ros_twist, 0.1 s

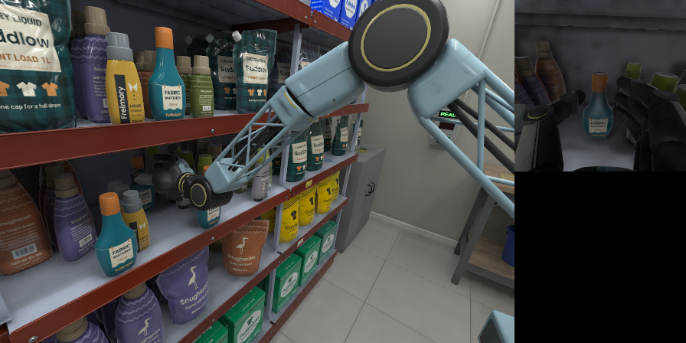R 1045 -55 169, 99 -12 -4, -12 -99 -1, 52, tips 0 -39 176, 30 36 178, 0 37 178, -30 36 178. Base. Camera 418 406 444, 44 -83 -35, -87 -49 6

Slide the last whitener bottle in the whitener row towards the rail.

twist: {linear: {x: 0.067, y: -0.012, z: -0.005}, angular: {x: 0.00, y: 0.00, z: 0.00}}
gripper: {position: 0.052}
thumb: {thumb_x: 0.000, thumb_y: 0.000, thumb_z: 0.000}
index: {index_x: 0.000, index_y: 0.000, index_z: 0.000}
middle: {middle_x: 0.000, middle_y: 0.000, middle_z: 0.000}
ring: {ring_x: 0.000, ring_y: 0.000, ring_z: 0.000}
cmd_vel: {linear: {x: 0.000, y: 0.000}, angular: {z: 0.00}}
